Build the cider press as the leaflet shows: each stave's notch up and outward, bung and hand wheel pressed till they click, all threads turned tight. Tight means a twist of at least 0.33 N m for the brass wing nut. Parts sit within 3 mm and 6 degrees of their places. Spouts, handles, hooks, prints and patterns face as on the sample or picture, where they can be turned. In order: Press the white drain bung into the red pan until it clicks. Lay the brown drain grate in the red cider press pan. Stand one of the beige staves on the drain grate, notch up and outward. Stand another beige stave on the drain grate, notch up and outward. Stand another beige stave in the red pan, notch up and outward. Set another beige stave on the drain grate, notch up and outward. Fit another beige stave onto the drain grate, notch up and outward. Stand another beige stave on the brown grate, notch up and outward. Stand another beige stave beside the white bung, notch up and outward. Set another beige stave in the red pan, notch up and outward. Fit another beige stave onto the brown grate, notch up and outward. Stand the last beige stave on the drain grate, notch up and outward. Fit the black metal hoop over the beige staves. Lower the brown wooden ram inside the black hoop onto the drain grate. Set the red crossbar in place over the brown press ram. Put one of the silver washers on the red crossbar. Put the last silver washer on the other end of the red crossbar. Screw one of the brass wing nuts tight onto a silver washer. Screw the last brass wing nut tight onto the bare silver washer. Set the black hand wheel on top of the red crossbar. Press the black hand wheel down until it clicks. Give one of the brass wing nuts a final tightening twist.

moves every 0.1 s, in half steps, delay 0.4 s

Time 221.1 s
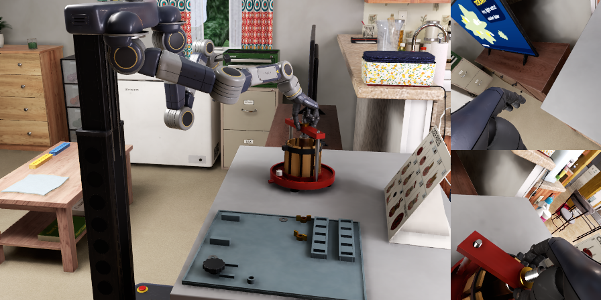C519 R574628691499600499593501537029t515525624i523569625m506569625r490543556l478541551e504575617 L501618771498600491438491422096t515512623i521394624m504394625r487393622l472396602e457627721

Rt500497500i500503500m500503500
Rt500496500i500504500m500504500
Rt500492500i500508500m500507500r500498504l500500503
Rt500494500i500505500m500505500r500499503l500499503
R498500499t501497500i500502500r500498507l501498506
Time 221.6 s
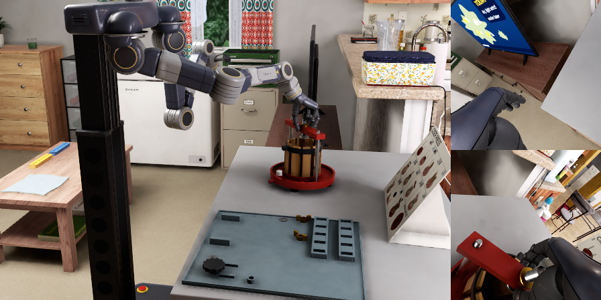C519 R574628691500600499593501538034t514522625i524571625m506571626r490543556l478541551e504575617 L500618771498600491438492422096t515512623i521394624m504394625r487393622l472396602e457627721

Rr500499504l500499504
Rl500500503
R498494499t500501500r500500502l500500502
R498478499r500500502
R498458499r500500502
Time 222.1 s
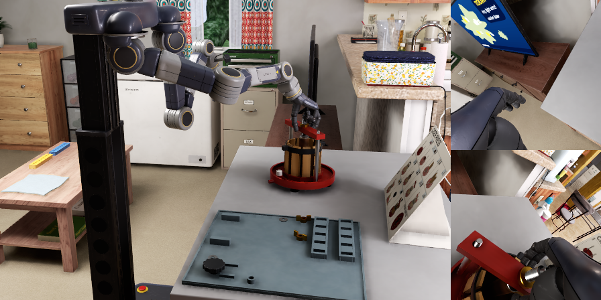C519 R574628691499600499593501538047t515515624i524577625m506578626r490541561l478540555e504575617 L500618771498600491438491422096t515512623i521394624m504394625r487393622l472396602e457627721

R497438497r500500502l501500501e509468494
R497426497r500500502e511458495
R497436497e508466498
R496456499l500500501e503484503
R496476499e501494502
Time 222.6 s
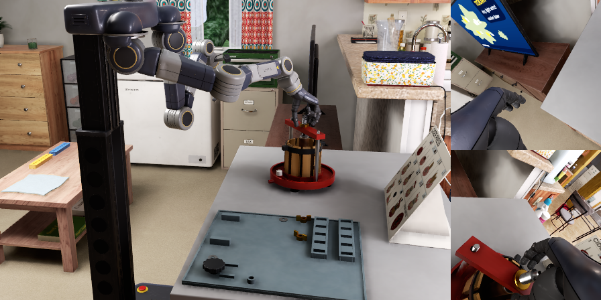C519 R574624691499600499593501538046t515516625i524577625m506578626r490540564l478540558e504573617 L500618771498600491438492422096t515512623i521394624m504394625r487393622l472396602e457627721

Re501496502
hold
hold
hold
hold
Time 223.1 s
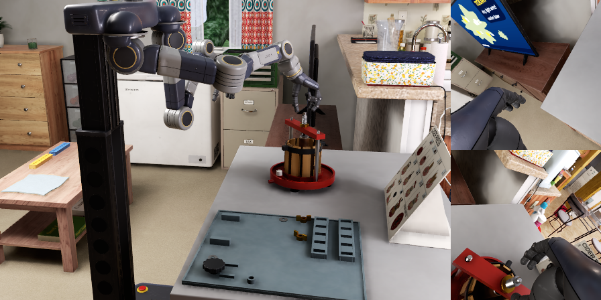C519 R574610691499600499593501538046t515516625i524577625m506578626r490540566l479539559e506566616 L500618771498600491438492422096t515512623i521394624m504394625r487393622l472396602e457627721

Rt500499500i500502500m500499499
Rt500493501i499509502m500489495
Rt500483501i496519501m499474480
Rt500476499i493522499m500469460
Rt500479498i494519497m500480461
Ri495510497m501491474
Rm501499488
Rm501499494
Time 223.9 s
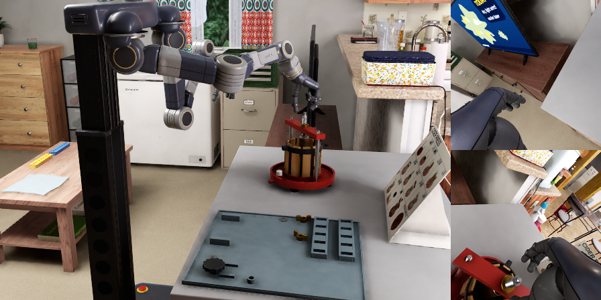C519 R574610691499600499593501538050t515512625i523583627m506571622r490540566l479539560e506566616 L500618771498600491438492422096t515512623i521394624m504394625r487393622l472396602e457627721

Rt500499500i500503499m500500496
hold
hold
R496482493500502500500t500505501i500494501
R493468481t500513501i500488501
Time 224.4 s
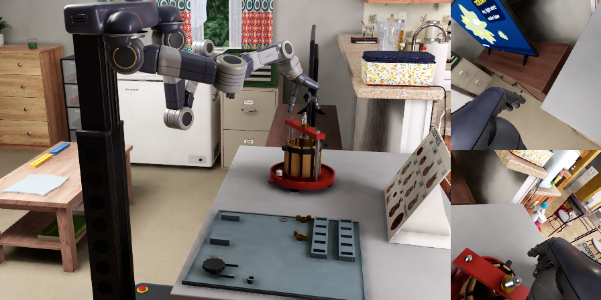C519 R574610691499600499593501538069t515489623i515602625m506544576r490540566l479539560e506566616 L500618771498600491438492422096t515512623i521394624m504394625r487393622l472396602e457627721

R483480453500504500500t500514501i500488500
R474506426502508499500t500511501i500493499
R472530412502510499500i499491489e483528415
R472544410500510500500t500501497i500488482e476532419
R473554416500510500500t500505493i501490484e470538427
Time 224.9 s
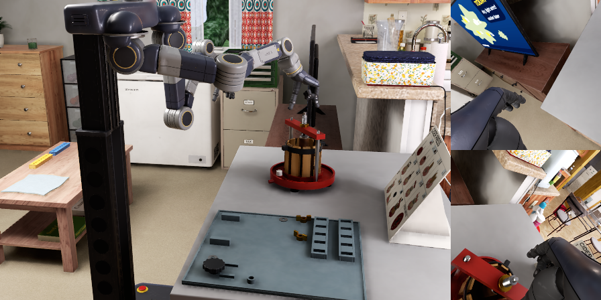C519 R574607689499600498593501537063t515492624i515597626m506543575r490540566l479539560e506565614 L501618771498600491438491422096t515512623i521394624m504394625r487393622l472396602e457627721

R472558420500508500500t501510486i502491491e465540433
R472558420500508500500t501511484i501497498e462538436
R474558420500510500500t501511488i501496500
R474560420501510502500t499501500i500498500
R474560420500508500500t499505502i501491498m500500498r500500498l500500498
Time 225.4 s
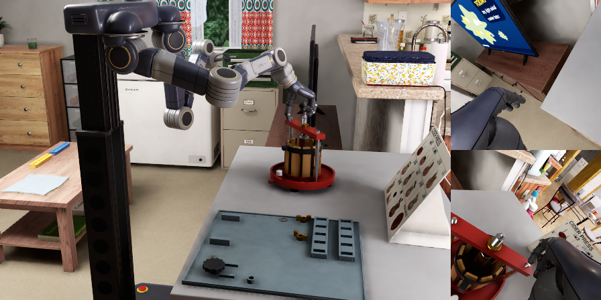C519 R567615667500600499596500529041t515505623i516578610m506543575r490540566l479539560e501573593 L501618771498600491437492422096t515512623i521394624m504394625r487393622l472396602e457627721

R474560418500508500500t500502498i500499500m501500500r499500500l500499500e445534451
R472558420500508500500t501501496e444530453
R472558420500508500500m500500501r500500501e441530460
R474560420500510500500t500501499e439530467
R475562422500510500500t500503499
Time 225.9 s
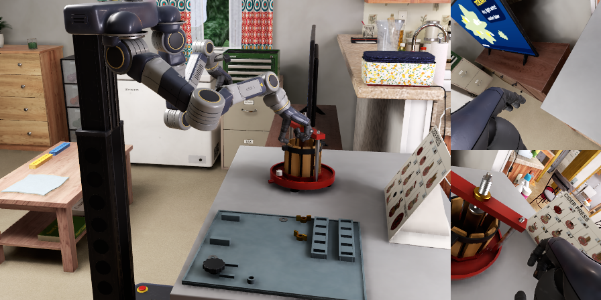C519 R561632646500600500598500520026t516517611i517571607m506543574r490540566l479540559e488585576 L500618771498600491438492422096t515512623i521394624m504394625r487393622l472396602e457627721

R475564424500508500500
R476566428500508500500t500501500
R477570432500508500500e451522486
R480574441498506501500e461520494
R484572455500504500500e469520502
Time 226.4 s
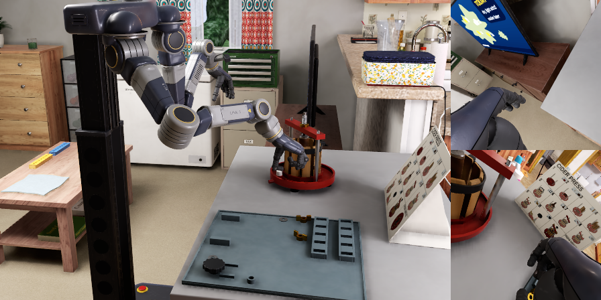C519 R554649624500600500599500512023t516520607i517572608m506543574r490540566l478539560e471593566 L500618771498600491438492422096t515512623i521394624m504394625r487393622l472396602e457627721

R490556472500504500500e484518509
R494540487e494512510
R498520499
hold
R498498501
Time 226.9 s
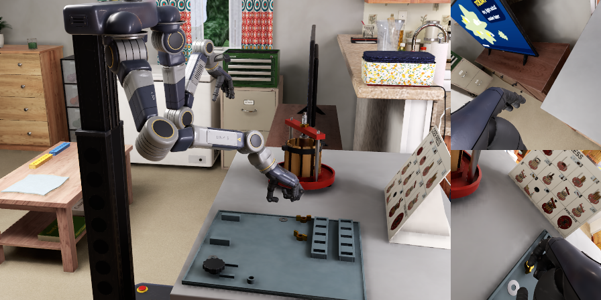C519 R549668607500600500600500506022t516521607i517572608m506543574r490540566l478539560e458600563 L500618771498600491438492422096t515512623i521394624m504394625r487393622l472396602e457627721

hold
hold
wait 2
R501500502
hold
hold
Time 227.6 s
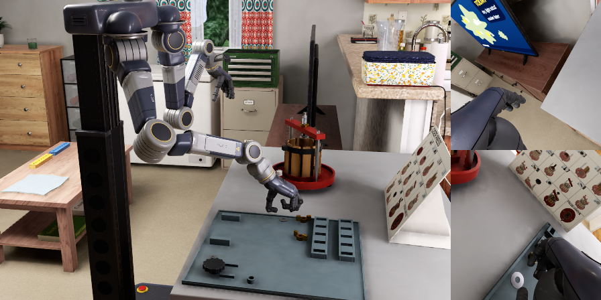C519 R548674605500600500600500505022t516521607i517572608m506543574r490540566l478539560e457601564 L500618771498600491438492422096t515512623i521394624m504394625r487393622l472396602e457627721

hold
R498512499
R496524499
R496528501
R498526501
R498518501
R498508501t501504500i500496500
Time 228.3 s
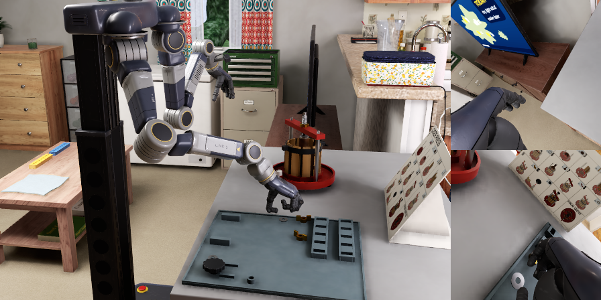C519 R549675605500600500600500505022t516521607i517572608m506543574r490540566l478539560e457602565 L500618771498600491438492422096t515512623i521394624m504394625r487393622l472396602e457627721

R498504501t501505500i501495500
R498506499
Ri500496501
Rt500502500i500496501
Rt500502500i500496500
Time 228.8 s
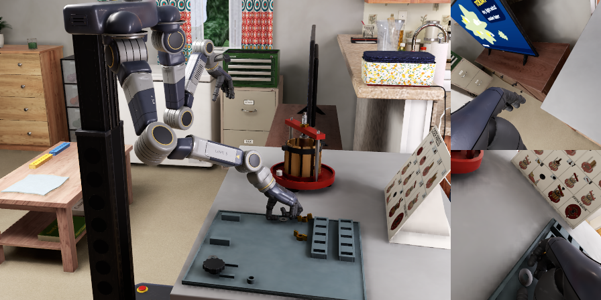C519 R548681606500600500600500505021t516521607i517572607m506543574r490540566l478539560e457604567 L500618771498600491438492422096t515512623i521394624m504394625r487393622l472396602e457627721

Rt500503500i500495500
Rt500504500
Rt500501500i500499500
Rt500503499i500497499m500500498r500500498l501501498
Rm500500497r500500497
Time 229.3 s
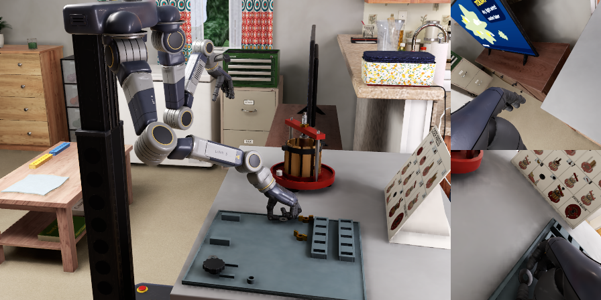C519 R549681605500600500600500505012t517527606i518564607m506543574r490540566l478539560e457604567 L500618771498600491438492422096t515512623i521394624m504394625r487393622l472396602e457627721

Rt501504499i501496499m500500497l501501497
Rm500500497r500500497
R498504501i501495499m500500497r500500497l500500498
R498496501m500500497r500500497l500500498
R496488501
R498480501t500503498m500500497r500501497l500501498
R498474501
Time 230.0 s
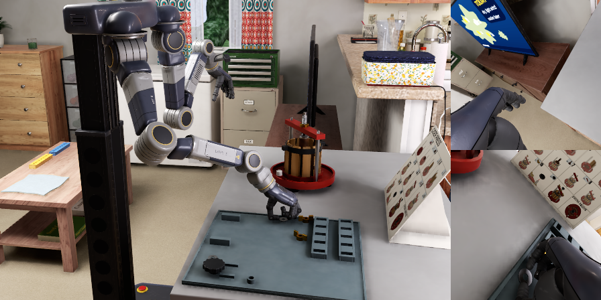C519 R548681605500600500600500505012t517528607i518565607m506543570r490540562l479540556e457604567 L500618771498600491438492422096t515512623i521394624m504394625r487393622l472396602e457627721

R498470499
R498470499m500501498r500501499l500501498e503486487
R498482501
R498494501
hold
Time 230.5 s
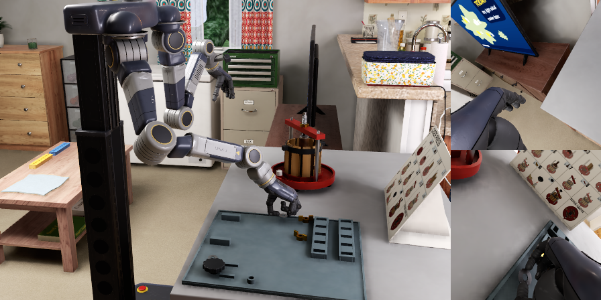C519 R548676606500600500600500505011t518528607i518565608m506544566r490541559l478541553e457603566 L500618771498600491438492422096t515512623i521394624m504394625r487393622l472396602e457627721

hold
R499478504
R501456512500498500500
R504438532500496500500
R506430552500496500500e533480499
R509430570500494500500e545480506
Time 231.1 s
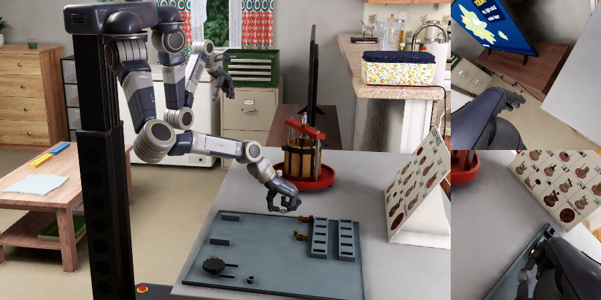C519 R548673605500600500600500505012t518528607i518565608m506545565r490542558l478541552e457601564 L500618771498600491438492422096t515512623i521394624m504394625r487393622l472396602e457627721

R512434582500492500500e554482516
R513440588500492500500e561484527
R514444589500492500500e563482533
R512448592500490500500e565480540
R513450594499490498500e564478545
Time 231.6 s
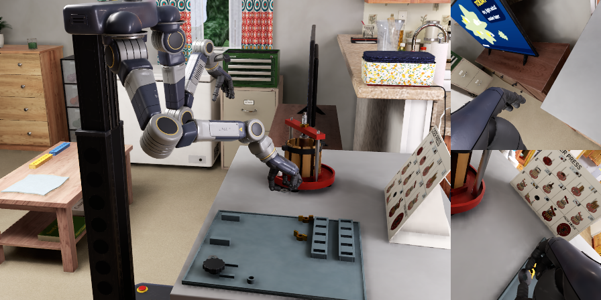C519 R550659614500600500600500507012t518528607i518565608m506545565r490542558l478541552e463597564 L500618770498600491438492422096t515512623i521394624m504394625r487393622l472396602e457627721

R513452594499492498500e564476551
R513452594502492499500e561474556
R512452592502492499500e557472559
R514452591500492500500e555470564
R512450592500490500500e550468569
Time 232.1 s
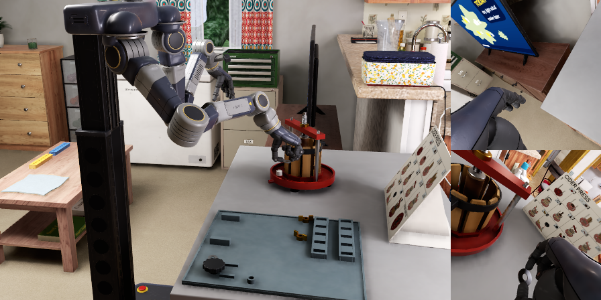C519 R554643641500600500599500517012t518528607i518565608m506545564r490542558l478541552e480592573 L500618771498600491438492422096t515512623i521394624m504394625r487393622l472396602e457627721

R512450592500490500500e544464571
R512452592501492498500e539464574
R512452592501492498500e534464578
R512452592500490500500e528464581
R515456593500490500500e522464587
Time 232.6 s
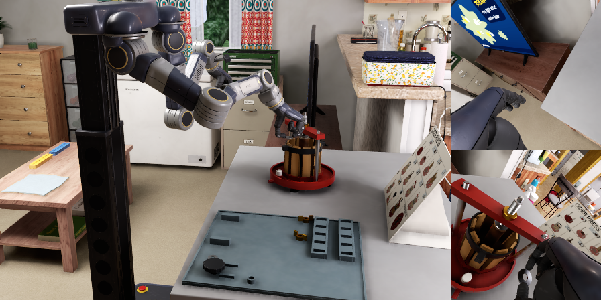C519 R558630666500600500597500525012t518528607i518565608m506545564r490542558l478541552e496584590 L500618771498600491438492422096t515512623i521394624m504394625r487393622l472396602e457627721

R513464596501492498500e514466591
R513478596501492498500e505470594
R512508584502492499500
R510536566502492499500
R504548536t499503499i501495497r499501499
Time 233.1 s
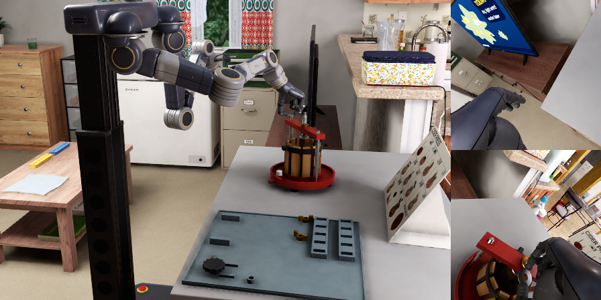C519 R563617692500600500594500533012t518528607i518565608m506545564r490542558l478541552e504574612 L500618771498600491438492422096t515512623i521394624m504394625r487393622l472396602e457627721

R501540510
R499522496
R497508495499500498500
R497500497
hold
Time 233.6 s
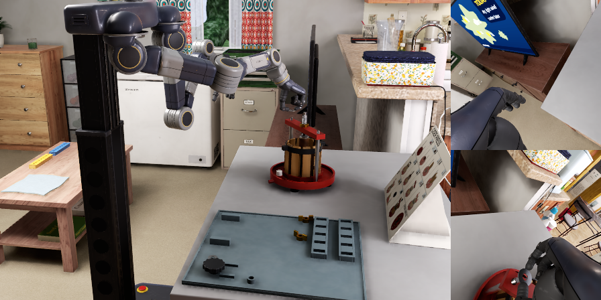C519 R566620712500600500592500539012t518528607i518565608m506545564r490542558l478541552e503571633 L500618771498600491438492422096t515512623i521394624m504394625r487393622l472396602e457627721

hold
hold
R497498497
R497498495
hold
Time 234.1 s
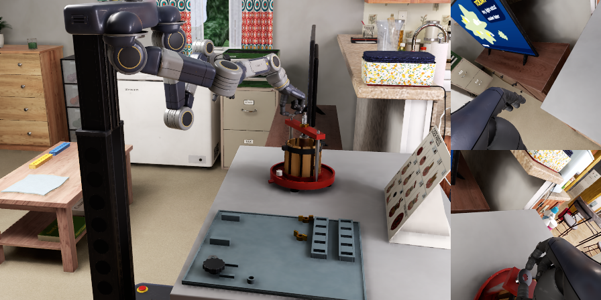C519 R566624713500600500592500539012t517527607i518564608m506545564r490543557l478542552e502572633 L500618771498600491437492422096t515512623i521394624m504394625r487393622l472396602e457627721

hold
hold
R498506499
R498512499501500502500
R498514499
R498512499
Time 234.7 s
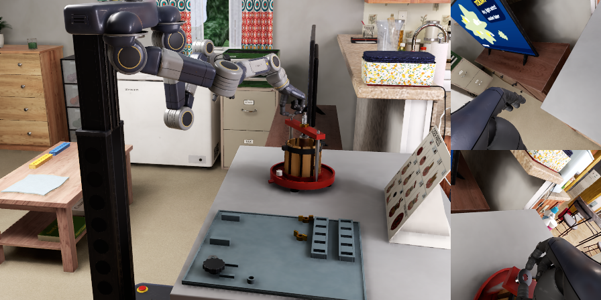C519 R566624712501600500592499539012t517527607i518564608m506545564r490543557l478542552e502573633 L500618771498600491438492422096t515512623i521394624m504394625r487393622l472396602e457627721

R498508499
hold
hold
hold
R497500497
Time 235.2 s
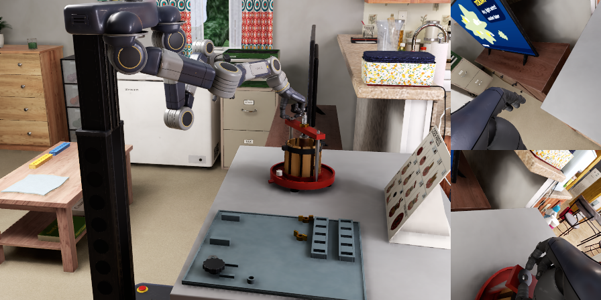C519 R566627713499600500592500539012t517527607i518564608m506545564r490543557l478542552e502574634 L500618771498600491438492422096t515512623i521394624m504394625r487393622l472396602e457627721

R497502497t500503498i500497499
R498504499t500501500i500499500
Rt500499500i500501500
Rt500497500i500502500
Rt500496500i500504500
Rt499494500i499507500m500499504r500500502l500499502
Rm500500506r500500504l500500503
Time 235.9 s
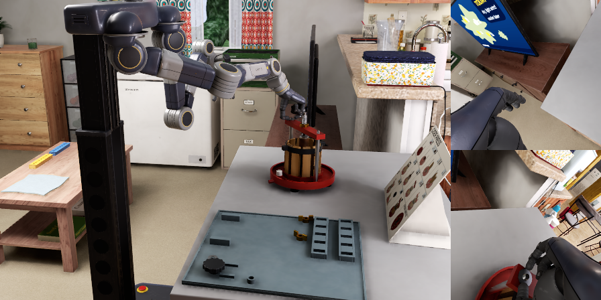C519 R566628712500600500592500539012t517527607i518564608m506545564r490543557l478542552e502574634 L500618771498600491438492422096t515512623i521394624m504394625r487393622l472396602e457627721

Rt500498499m500499507r500498506l500499504
Rm500500505r500499504
Rm500500504
Rr500500502l501498503
R497496497
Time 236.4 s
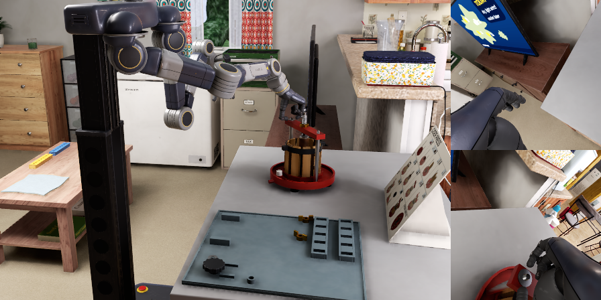C519 R566629713500600500592500539020t516522607i517570608m506544567r490542558l478541553e502574634 L500618771498600491438492422096t515512623i521394624m504394625r487393622l472396602e457627721

R494480491r500500502l501499503
R489462482
R479462454500498500500r500499501e512494439
R467472424500496500500e512504406
R458490406500494500500r500499501
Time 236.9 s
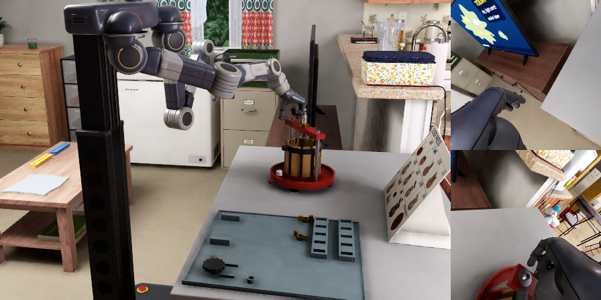C519 R566628712499600500592500539022t517521606i517572608m506544574r490541564l478539558e502574634 L500618771498600491438492422096t515512623i521394624m504394625r487393622l472396602e457627721

R454506400500494500500
R454518400500494500500
R455524402499494502500e467534399
R455526402499494502500e461526403
R455528402499494502500e452526407
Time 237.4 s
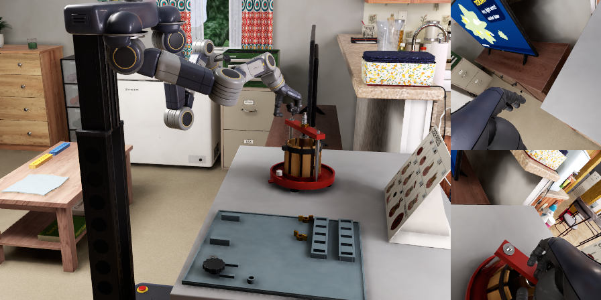C519 R560621698500600501591499541022t517521606i517572608m506544574r490540566l479539559e504576614 L500618771498600491438491422096t515512623i521394624m504394625r487393622l472396602e457627721

R455528404500494500500e443528412
R457528404500494500500e436526416
R457528402499494502500e429522420
R457526404499492502500e422518426
R456526406500494500500e417512429
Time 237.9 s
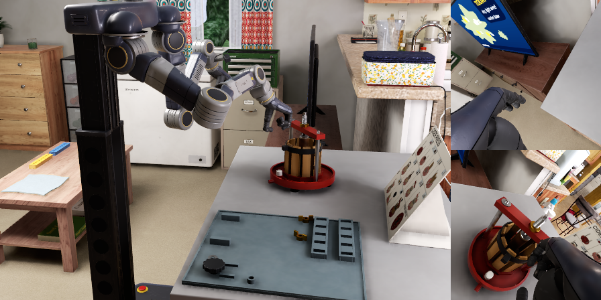C519 R549627672500600500589500546022t517521606i517572608m506544574r490540566l479539560e494585587 L500618771498600491438491422096t515512623i521394624m504394625r487393622l472396602e457627721

R456526406500494500500
R457526404498494501500
R459526403498494501500
R457526404501494502500e410484452
R457526404501494502500e411474456
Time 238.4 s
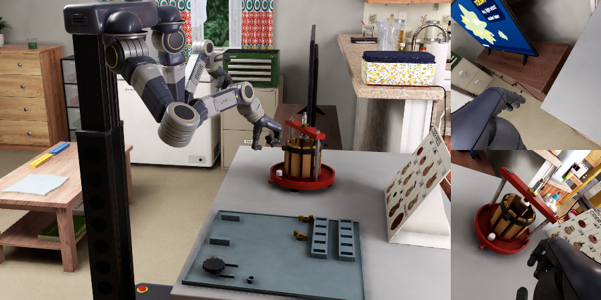C519 R536636643501600501586499552022t517521606i517572608m506544574r490540566l479539560e473591565 L500618771498600491437491422096t515512623i521394624m504394625r487393622l472396602e457627721

R457526404500494500500e416472467
R458526406498494501500e418472472
R458526406498494501500e424470479
R458526406500494500500e427470484
R458526406500494500500
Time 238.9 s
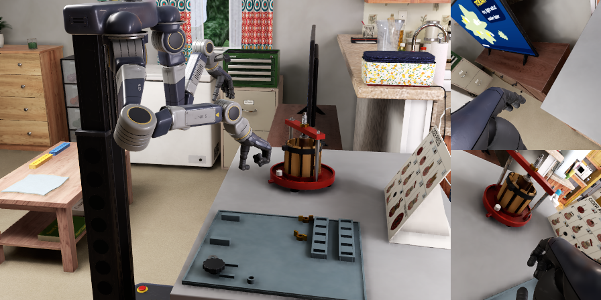C519 R525643617500600501582500557022t517521606i517572608m506544574r490540566l479539560e447588551 L500618771498600491438492422096t515512623i521394624m504394625r487393622l472396602e457627721

R458526406500494500500
R458526406498494501500
R458526406498494501500
R458528408500492500500
R458530408500492500500e471512514
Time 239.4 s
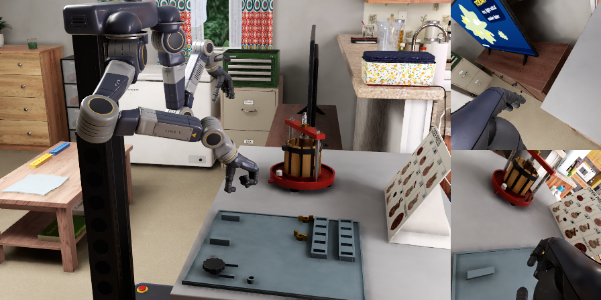C519 R514650591500600500579499561022t517521606i517572608m506544574r490540566l479539560e426581546 L500618770498600491438492422096t515512623i521394624m504394625r487393622l472396602e457627721

R459534410498494501500e480512512
R459542412498494501500e491516511
R465550423e503524512
R471556437500496500500e513526511
R481550462498496501500
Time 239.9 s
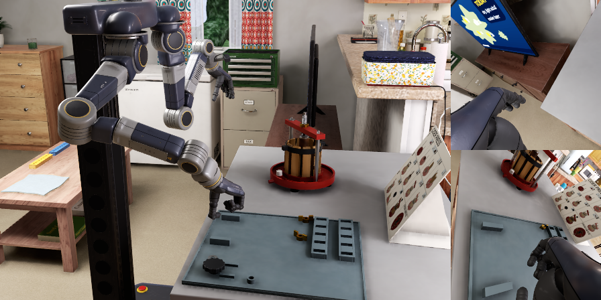C519 R502658565500600500576499565022t517521606i517572608m506544574r490540566l479539560e412583550 L500618770498600491438492422096t515512623i521394624m504394625r487393622l472396602e457627721

R491538484
R497522497
hold
hold
hold
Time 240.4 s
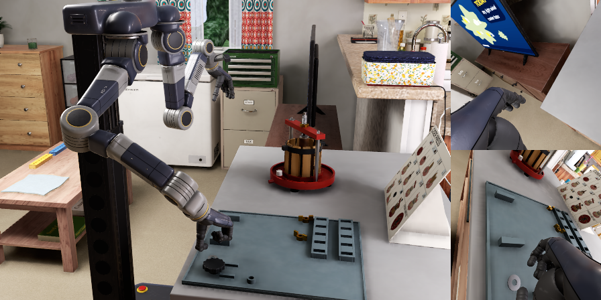C519 R495672548500600501573499568022t517521606i517572608m506544574r490540566l479539560e413589553 L500618770498600491437492422096t515512623i521394624m504394625r487393622l472396602e457627721

hold
hold
R499498504
hold
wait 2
R501512502
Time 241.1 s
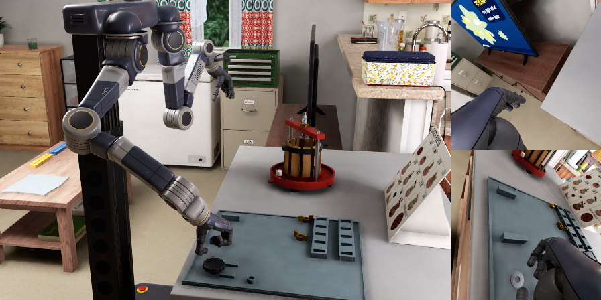C519 R495674548500600500573500568022t517521606i517572608m506544574r490540566l479539560e414591554 L500618770498600491438492422096t515512623i521394624m504394625r487393622l472396602e457627721

R498526501
R498528501
R498524501
R499516502
R498508501t500504500i500496500
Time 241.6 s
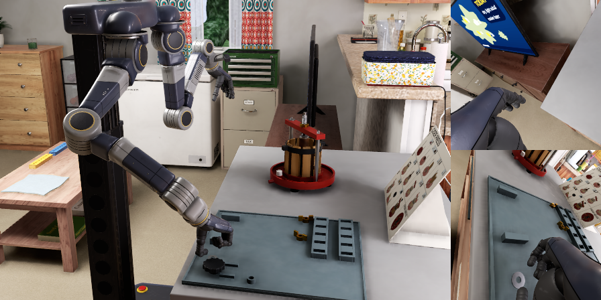C519 R495676549500600500573500568022t517521606i517572608m506544574r490540566l479539560e414592554 L500618770498600491438492422096t515512623i521394624m504394625r487393622l472396602e457627721

R498504501t500505500i500495500
R498506501
Rt501503500i501496501
Ri501496501
Ri500496501
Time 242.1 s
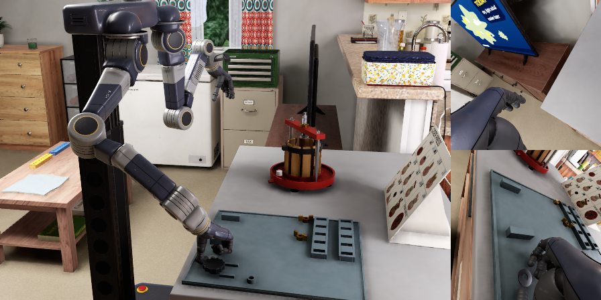C519 R495681548500600500573500568021t517522606i517571607m506544574r490540566l479539560e416595556 L500618770498600491438492422096t515512623i521394624m504394625r487393622l472396602e457627721

Rt500503500i500496501
Rt500504500i500496501
Rt500500499i500500501
Rt500502499i500498499m500500499r500500498l500501499
Rt500503499i500497499m500500497r500500497l501500497
hold
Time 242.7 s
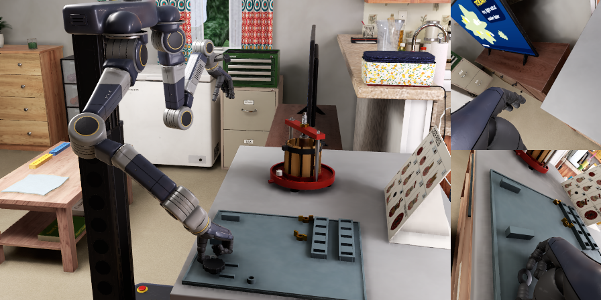C519 R496681549500600500573500568012t517527606i518564607m506544574r490540566l479539560e416595556 L500618771498600491438492422096t515512623i521394624m504394625r487393622l472396602e457627721

Rm500500497r500500497l501500497
R498504501t501503499i501496499m500500497r500500497
R498496501m500500497l500500498
R496488501m500500497r500500497l500500498e496490493
R496480501e494486491
